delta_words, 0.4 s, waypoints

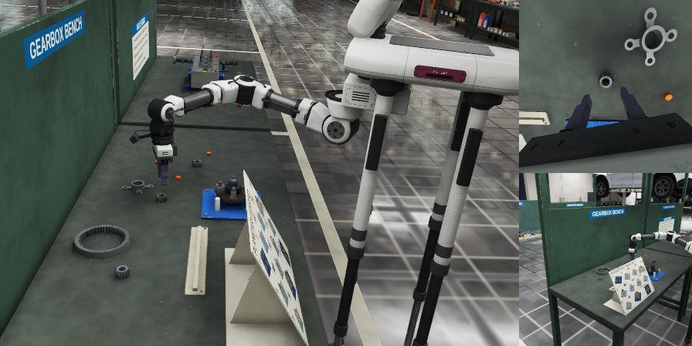R -260 700 1485, 1 100 1, -32 0 95, 51. Base. Camera 786, 3 41 91, 100 -7 0

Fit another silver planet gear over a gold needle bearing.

R left 3 down 78 away 1 ccw 9 tipleft 1 B500500500
